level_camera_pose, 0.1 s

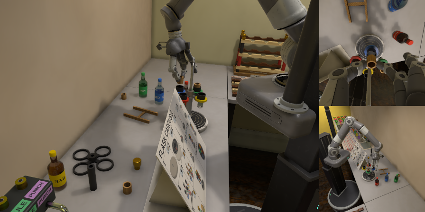R 112 419 1105, 19 98 -9, 55 -3 84, 23, tips 0 -25 175, 30 95 176, 0 21 178, -30 95 176. Base. Camera 660, 2 47 88, 100 -3 0
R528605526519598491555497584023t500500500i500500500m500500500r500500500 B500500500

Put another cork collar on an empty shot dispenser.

R528607526519598491555497584008t500518493m500472487r500501500
